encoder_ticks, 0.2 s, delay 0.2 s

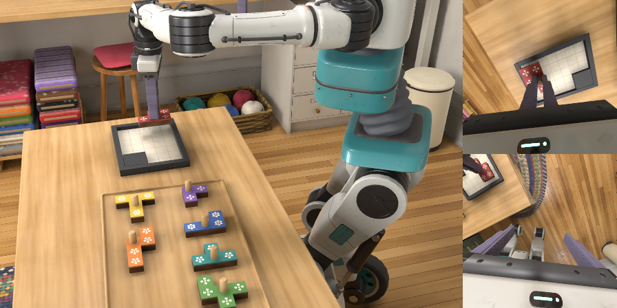R joints 117 33 -89 112 -63 96 -100, 358 -104 291, 0 0 -100, 0 -100 0, 128. L joints 92 33 -102 84 93 -80 -109, 524 182 74, 0 0 -100, -35 94 0, 13. Torso joints 337. Base. Camera -88 1368 767, 27 -80 -53, -95 -32 0
3383,2427,1041,3318,1336,3145,913,128,3094,2428,891,3005,3101,1140,803,13,337,0,0,2048

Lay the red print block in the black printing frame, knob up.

3382,2427,1041,3318,1336,3145,912,128,3081,2421,871,2998,3093,1170,807,0,337,0,0,2048
